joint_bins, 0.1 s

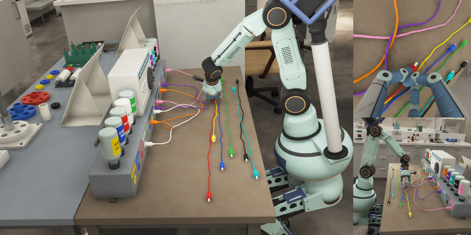R joints 21 -5 130 -45 42 170, 301 -254 22, -7 -56 -82, -91 -31 28, 5, tips 0 -7 145, -10 -6 127, -6 12 149. Torso joints 12. Base. Camera 560 1313 767, -4 -88 -47, -99 9 -9

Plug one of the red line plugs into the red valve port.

128 124 129 126 128 130 0 128 128 128 128 128 128 128 128 128 128 128 128 128
